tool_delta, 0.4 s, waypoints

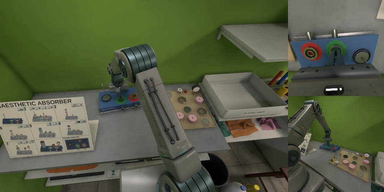R -155 648 592, -1 100 0, -97 -1 -24, 7. Base. Camera 723, 0 73 68, 100 0 0

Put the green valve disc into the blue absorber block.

R500500501500500500512 B500500500
